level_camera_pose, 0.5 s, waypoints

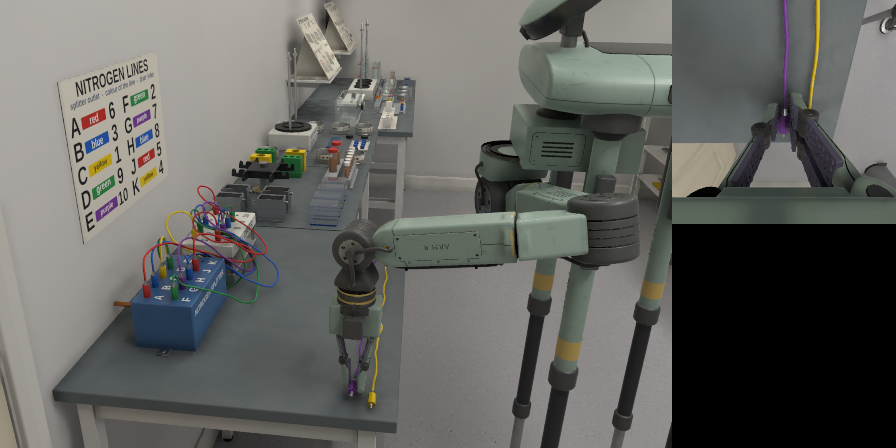R 37 652 882, -1 100 -4, 99 0 -14, 12. Base. Camera 1443, 0 38 92, 100 -1 0
R509663470499600496599500486012 B500500500

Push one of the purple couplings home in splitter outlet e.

R500642479494596526599503512000
